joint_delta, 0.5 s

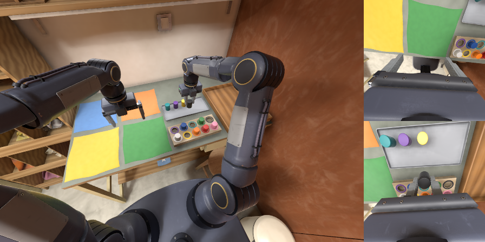R joints 2 35 2 80 -23 67 10, 540 -253 132, 0 0 -100, -1 -100 0, 31. L joints -33 26 -6 89 -16 75 33, 441 67 229, 0 0 -100, 0 -100 0, 110. Torso joints 468. Base. Camera 43 -26 673, 57 -21 -80, -34 -94 0

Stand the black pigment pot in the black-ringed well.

R588395481619506451406496
